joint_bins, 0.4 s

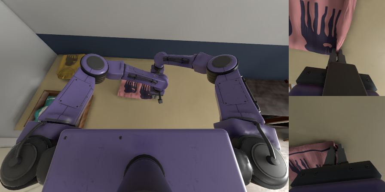R joints 88 15 58 65 -54 -65 -113, 580 -87 816, 1 10 -100, -9 -99 -10, 11. L joints 89 -6 59 81 -65 -77 104, 406 -75 815, 1 10 -99, -8 -99 -10, 9. Torso joints 794. Base. Head 0 66. Camera 109 -1 1487, 41 0 -91, 0 -100 0

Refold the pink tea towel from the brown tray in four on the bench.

143 124 137 134 135 106 146 17 148 151 138 158 137 120 131 12 128 128 128 128 128 128
